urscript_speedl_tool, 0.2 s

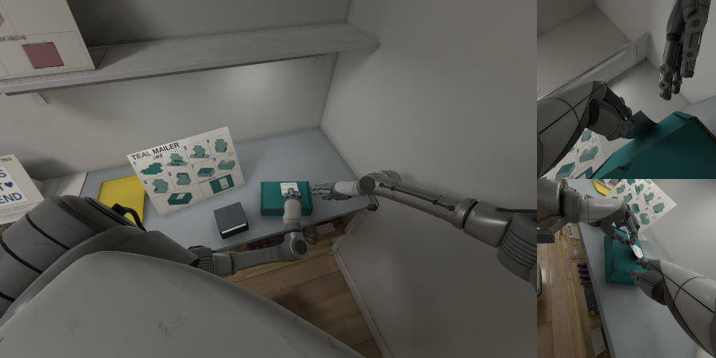R 283 718 427, 2 100 -2, -86 3 51, 39, tips 30 105 101, 29 155 104, 4 166 110, -19 153 110. L 96 700 462, -6 50 87, -1 87 -50, 0, tips 18 -46 133, 25 -58 135, 7 -58 135, -11 -46 61. Base. Head 28 52. Camera 818, 0 79 62, 100 0 0

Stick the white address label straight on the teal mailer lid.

speedl(in_tool([-0.012, 0.171, -0.002, 0.18, -0.03, -0.27]), a=5) # right
rq_move(159) # right
set_thumb([0.000, 0.000, 0.000]) # right
set_index([0.000, 0.000, 0.000]) # right
set_middle([0.000, 0.000, 0.000]) # right
set_ring([0.000, 0.000, 0.000]) # right
speedl(in_tool([0.000, 0.053, -0.002, 0.00, 0.00, 0.00]), a=5) # left
rq_move(254) # left
set_thumb([0.000, 0.000, 0.000]) # left
set_index([0.000, 0.000, 0.000]) # left
set_middle([0.000, 0.000, 0.000]) # left
set_ring([0.000, 0.000, 0.000]) # left
set_base([0.000, 0.000, 0.00])
set_head([0.00, 0.00])
